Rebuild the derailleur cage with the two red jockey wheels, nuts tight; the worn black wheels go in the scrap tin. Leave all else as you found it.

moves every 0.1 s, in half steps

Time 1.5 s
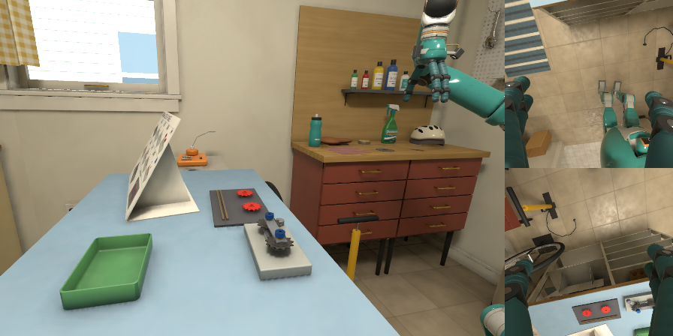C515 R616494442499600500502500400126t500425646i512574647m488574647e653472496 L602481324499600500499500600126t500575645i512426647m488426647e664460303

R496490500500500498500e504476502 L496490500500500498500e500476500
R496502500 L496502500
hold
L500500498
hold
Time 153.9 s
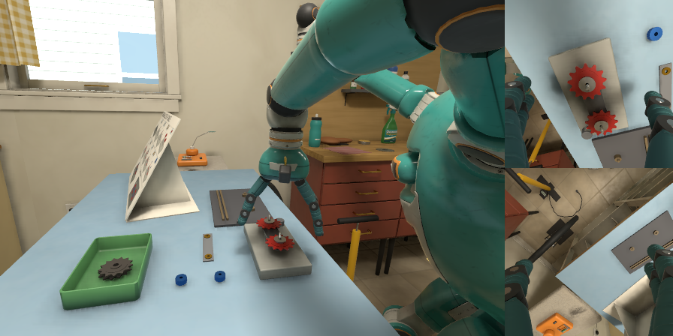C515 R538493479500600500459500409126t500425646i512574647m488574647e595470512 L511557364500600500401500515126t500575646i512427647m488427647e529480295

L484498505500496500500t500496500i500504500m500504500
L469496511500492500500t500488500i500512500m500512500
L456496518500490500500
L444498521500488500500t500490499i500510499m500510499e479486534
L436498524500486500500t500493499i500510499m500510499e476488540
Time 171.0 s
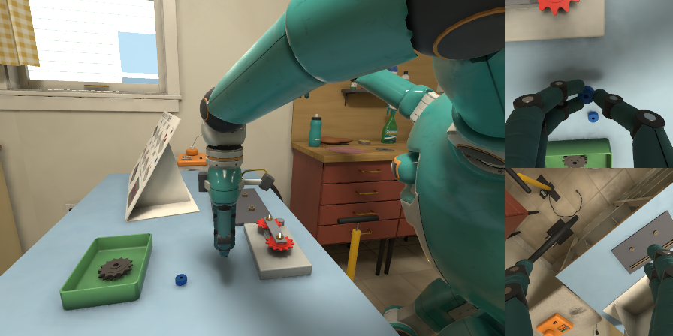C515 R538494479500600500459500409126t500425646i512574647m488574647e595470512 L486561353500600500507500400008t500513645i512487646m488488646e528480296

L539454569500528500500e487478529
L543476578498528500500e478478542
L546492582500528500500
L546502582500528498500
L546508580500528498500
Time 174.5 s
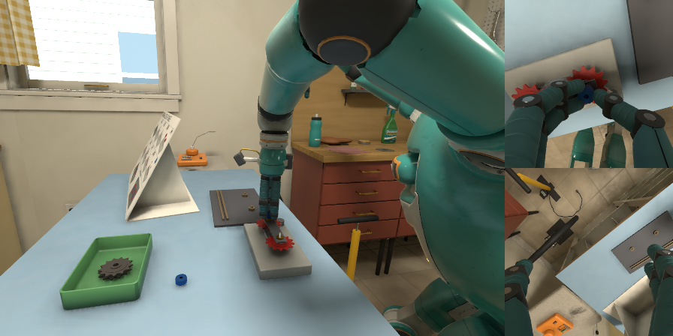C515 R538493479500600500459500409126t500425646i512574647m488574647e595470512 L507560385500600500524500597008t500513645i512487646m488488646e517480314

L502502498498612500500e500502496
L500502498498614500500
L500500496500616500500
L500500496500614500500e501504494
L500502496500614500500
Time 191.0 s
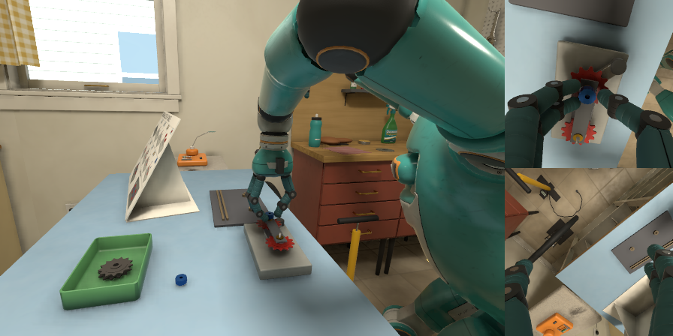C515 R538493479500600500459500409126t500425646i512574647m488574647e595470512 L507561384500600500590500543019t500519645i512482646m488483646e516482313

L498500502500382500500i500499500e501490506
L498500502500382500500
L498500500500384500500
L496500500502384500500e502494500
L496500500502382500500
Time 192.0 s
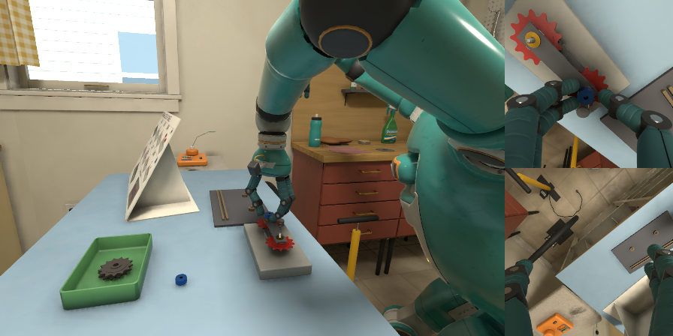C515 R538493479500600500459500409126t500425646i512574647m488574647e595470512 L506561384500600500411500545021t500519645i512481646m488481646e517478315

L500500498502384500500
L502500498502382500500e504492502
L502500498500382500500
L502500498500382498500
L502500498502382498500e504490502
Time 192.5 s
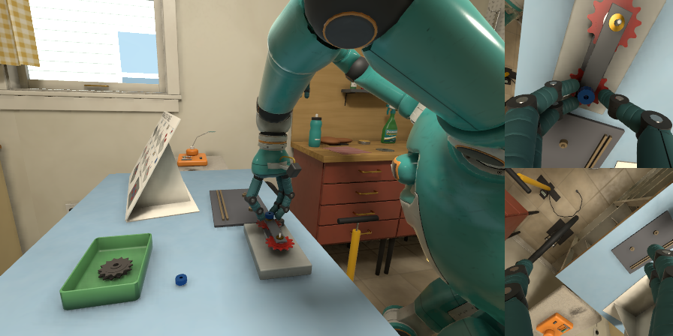C515 R538493479500600500459500409126t500425646i512574647m488574647e595470512 L506561383500600500420500440021t500519645i512481646m488481646e518476315

L502500498500392500500
L502498500500432500500
L500500500500476500500
hold
hold
Lt500497500i500504500m500503500
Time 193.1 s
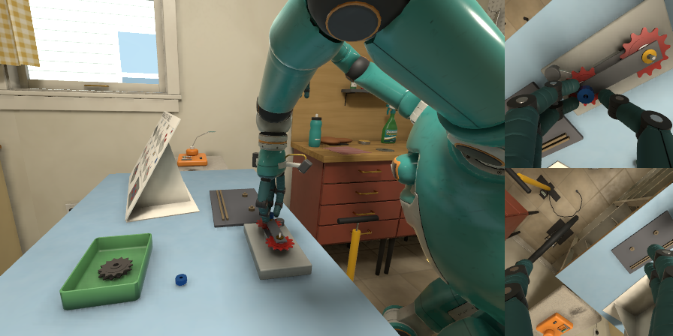C515 R538493479500600500459500409126t500425646i512574647m488574647e595470512 L506561383500600500461500408021t500519645i512481646m488481646e518475315

Lt500496500i500505500m500504500
Lt500496500
Lt500496500i500505500m500504500
Lt500496500i500500499m500504500
L500500500500504500500t500496500i500499499m500504500
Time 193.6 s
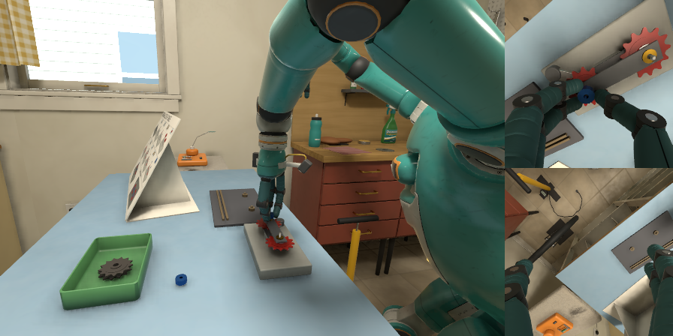C515 R538493479500600500459500409126t500425646i512574647m488574647e595470512 L506561383500600500461500408012t500514645i512485647m488486646e518475315

L498500500500528500500t500498499i500503499m500501499
L498502500500556500500t500494497i500508498m500504498
L498502500500584500500t500492496i500510497m500506497e498504500
L498500500500606500500i500509498
L498500502500616500500m500506498
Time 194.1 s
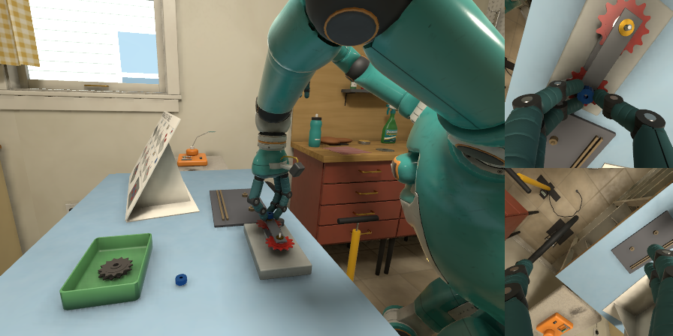C515 R538493479499600500459500409126t500425646i512574647m488574647e595470512 L506561384500600500415500447009t500513645i512486646m488487646e518476315

L498500502498618502500t500491496i500509497m500507498e498504498
L498500502498618502500t500490495i500510496m500508497
L500500502498618500500
L500500502500618500500t500490496e498508498
L500500500500616500500
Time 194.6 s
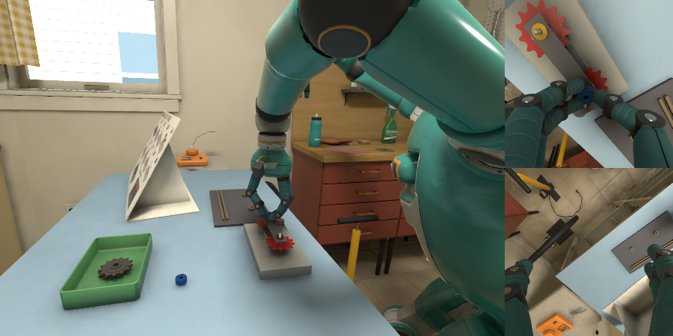C515 R538494479500600500459500409126t500425646i512574647m488574647e595470512 L506561384500600500415500553008t500513644i512487646m488487646e517478315

L500500500500616502500
L500500500500618502500e500504498
L500500500500618500500
L500500500500618500500
L500500498500616500500e500506496
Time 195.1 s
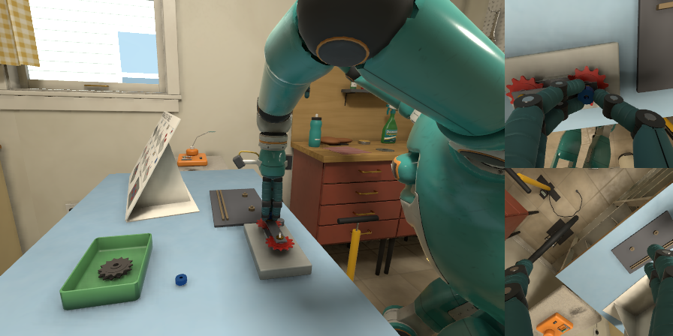C515 R538493479499600500459500409126t500425646i512574647m488574647e595470512 L507561385500600500510500600008t500513645i512487646m488488646e516480314

L500500498500618502500
L500500498500618502500
L500500498500618500500e500504498
L500500498500618500500
L500500498500616502500
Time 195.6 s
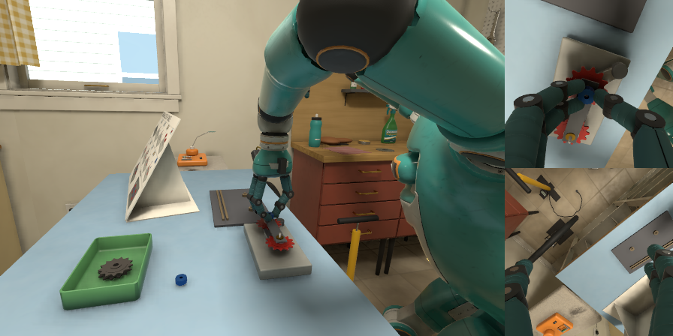C515 R538493479500600500459500409126t500425646i512574647m488574647e595470512 L507561384501600500594499535008t500513645i512487646m488488646e516482313

L500500498500616502500e500506498
L498500498498618500500t500488495
L498500498498620500500e500502498
L498500496500618500500
L498500498500618500500
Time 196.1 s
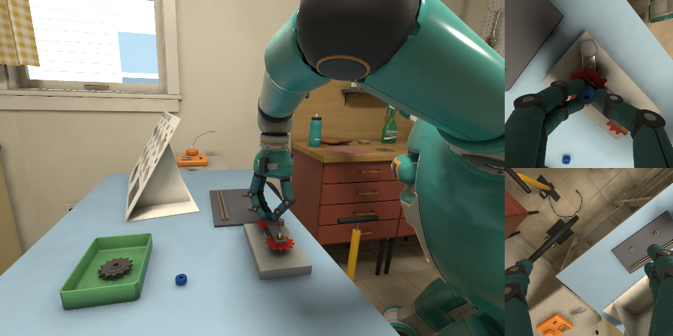C515 R538494479500600500459500409126t500425646i512574647m488574647e595470512 L507561383500600500573500431008t500513645i512487646m488488646e516484312

L498500498500610500500e500504498
L498500498500568500500
hold
L500500500500504500500
hold
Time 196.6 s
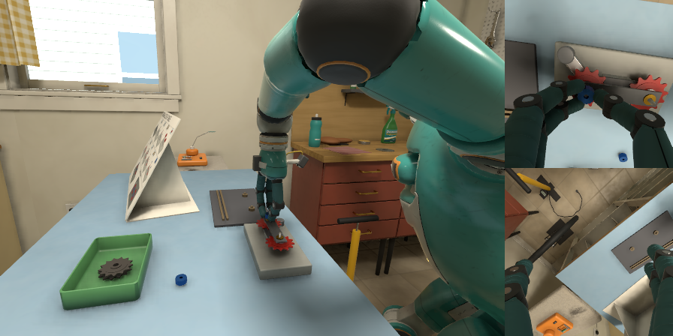C515 R538493479500600500459500409126t500425646i512574647m488574647e595470512 L507561383500600500528500404008t500513645i512487646m488488646e516484312

hold
Lt500491496i500507498m500505498
L500500500500494500500t500497499i500502500m500502500
L500500500500472500500t500501500i500499500m500499500
L500500500500444500500t500502500i500498500m500498500
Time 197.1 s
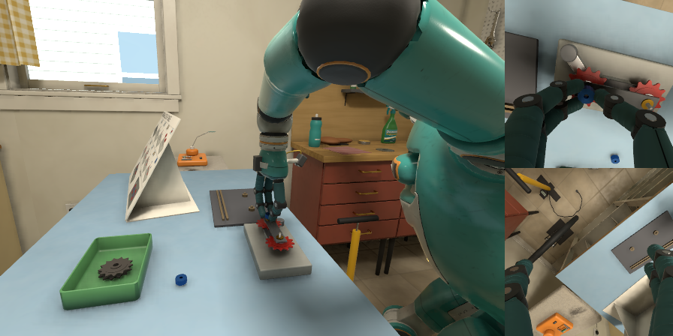C515 R538493479500600500459500409126t500425646i512574647m488574647e595470512 L507561383500600500542500409011t500514645i512486647m488486646e516484312

L500500500500414500500t500503500i500497500m500497500e501492506
L502500502500394500500t500503500i500497500m500497500
L502500504500384500500t500503500
L502502502500382500500e500494504
L500500502502382500500t500502500i500499500m500499500
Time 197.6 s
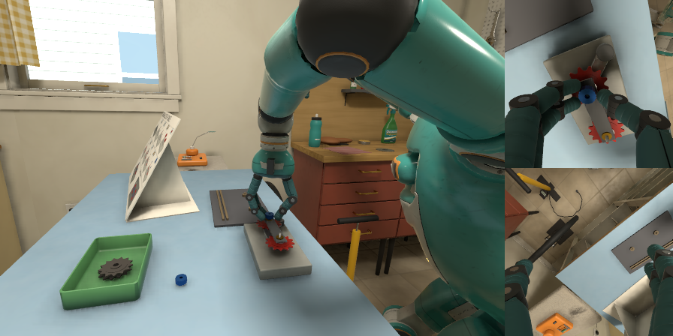C515 R538494479500600500459500409126t500425646i512574647m488574647e595470512 L507561384500600500599500489018t500518645i512483647m488483646e516483313

L500498504502382500500i500499500m500499500
L498498504500382500500m500499500e500488504
L498500502500382498500i500499500m500499500
L498500502502382500500
L498502500500382500500e500494504
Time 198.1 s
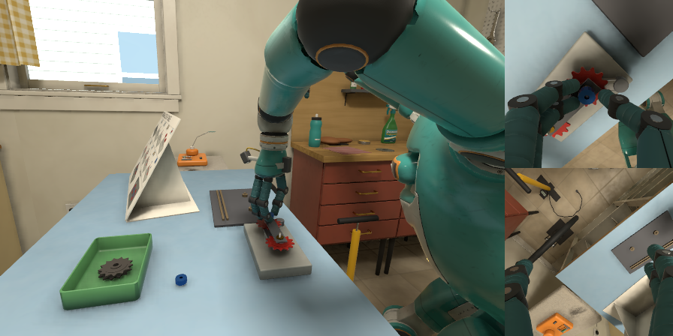C515 R538494479500600500459500409126t500425646i512574647m488574647e595470512 L507561384500600500553500585020t500519645i512482647m488482646e516481314

L496500500500382500500
L496500502502382500500m500499500
L498500500502382500500e502494502
L496500498500382500500
L498500498500382500500e502490504
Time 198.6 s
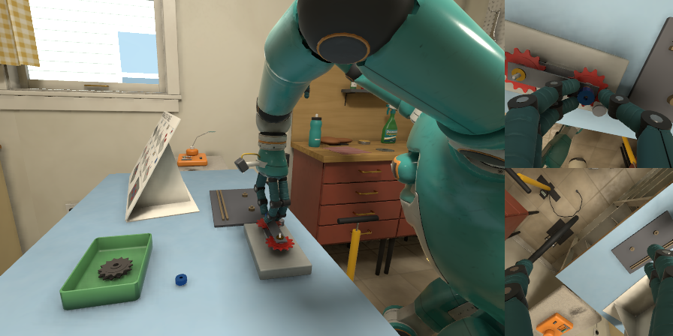C515 R538493479500600500459500409126t500425646i512574647m488574647e595470512 L506561384500600500446500584021t500519645i512482647m488481646e517479314

L498500498500382500500
L500498498500382500500e504488500
L500500496502382498500
L500500498502382500500
L500500498500388500500e502492502
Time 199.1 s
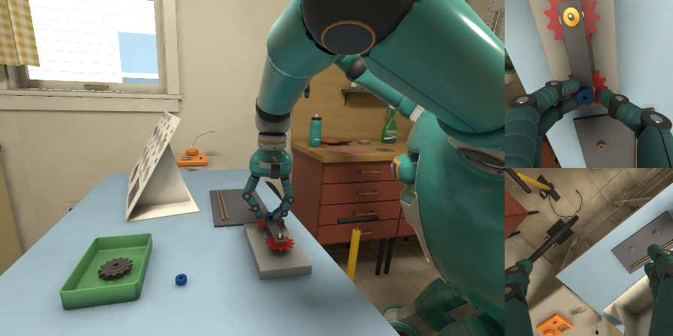C515 R538493479500600500459500409126t500425646i512574647m488574647e595470512 L506561384500600500401500490021t500519645i512482647m488481646e517478314

L500500498500432500500
L500500500500476500500
hold
hold
Lt500496500i500504500m500503500
Li500505500m500504500
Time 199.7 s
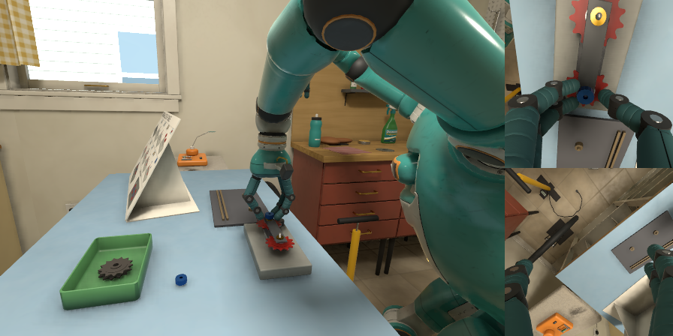C515 R538493479500600500459500409126t500425646i512574647m488574647e595470512 L506561384500600500405500470020t500519645i512482647m488481646e518477315

Lt500496500i500505500
Lt500496500i500505500m500504500
Lt500496500i500500499m500504500
L500500500500504500500t500495498i500506498m500504499
L500500500500526500500t500481490i500517492m500515493
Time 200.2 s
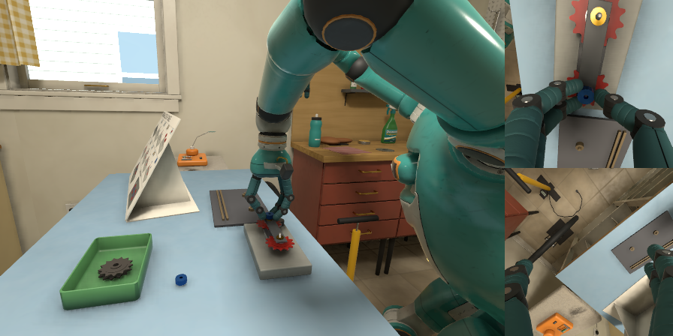C515 R538493479500600500459500409126t500425646i512574647m488574647e595470512 L506561384500600500404500471011t500514645i512485647m488485647e518477315

L500500500500550500500t500475485i500523489m500520490
L500500502500576500500t500476486i500521490m500519491e498504502
L500498502500596500500t500476486i500521490m500519491
L500498502500604500500i500521491
L502498502500604500500t500473484i500524489m500522490e498504502
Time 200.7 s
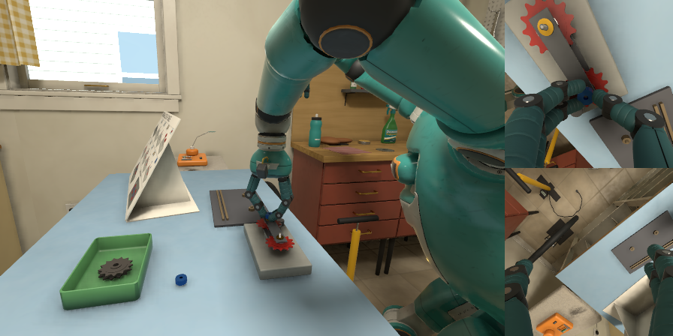C515 R538493479500600500459500409126t500425646i512574647m488574647e595470512 L506561384500600500410500543007t500512644i512488646m488487645e517479315

L502498502500606502500i500523489
L502498502500606502500t500476486i500521490m500519491
L502498500500606500500t500472484i500523489m500521490e500502500
L502498500498606500500t500469480i500526486m500524488
L502498500500604502500t500466477i500529484m500527486
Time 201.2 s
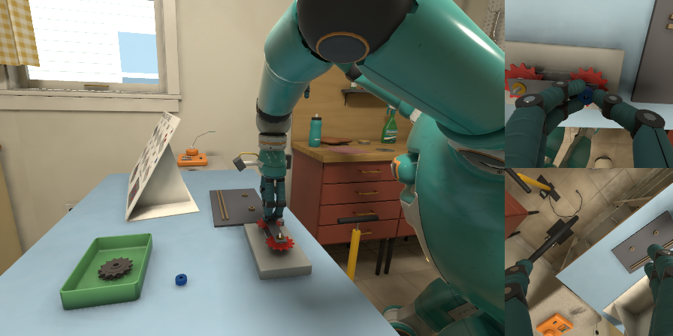C515 R538494479500600500459500409126t500425646i512574647m488574647e595470512 L507561385500600500488500599006t500512644i512488646m488488645e516480315

L502498500500606500500
L502498498500608500500t500470480i500526486m500524488e500504498
L502498498500606500500t500467477i500528484m500526486
L502498498500604502500t500467478i500528485
L502498498500604502500e502502496
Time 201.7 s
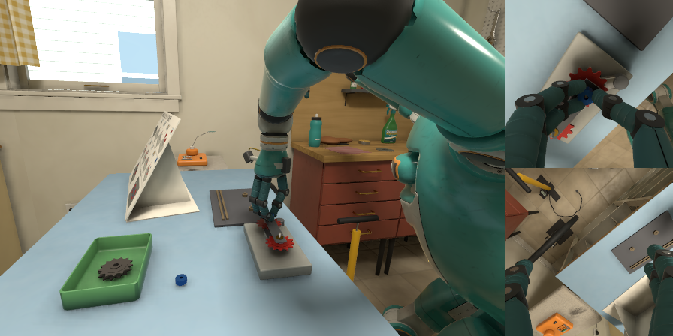C515 R538493479500600500459500409126t500425646i512574647m488574647e595470512 L507561385500600500577500564006t500512644i512489646m488488645e516482314

L500498496500606500500
L500498496500600500500
L500498498500562500500
hold
hold
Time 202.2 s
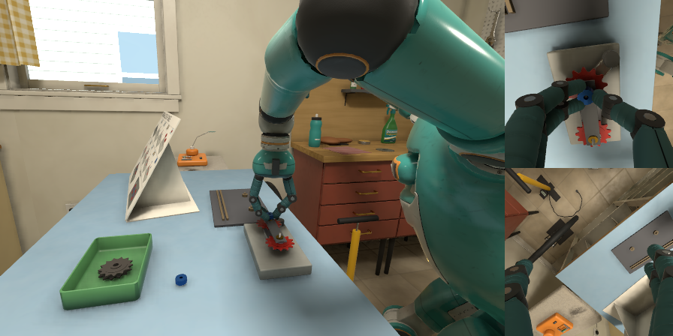C515 R538493479500600500459500409126t500425646i512574647m488574647e595470512 L508562384500600500600500502006t500512644i512488646m488489645e516483313

Lm500525487
L498498498500504500500
L498498498500528500500
L498498498500546500500e500498504
L498498498500534500500
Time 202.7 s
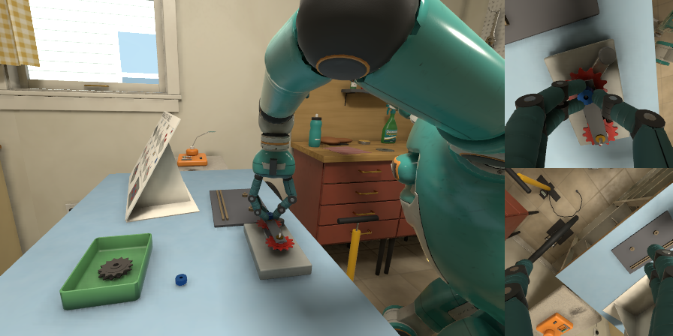C515 R538493479500600500459500409126t500425646i512574647m488574647e595470512 L508562384500600500599500484006t500512644i512488646m488489645e516483312

L498498498500514500500
hold
hold
L498498498498526500500
L498498498498550500500
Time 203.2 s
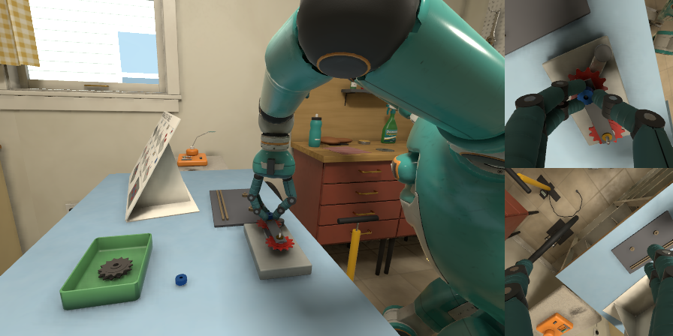C515 R538493479500600500459500409126t500425646i512574647m488574647e595470512 L508561384500600500596500471006t500512644i512488646m488489645e516483313

L498498498500538500500
hold
hold
Lt500475485i500522489m500519491
Lt500491496i500508497m500507497
Lt500501500i500499500m500499500
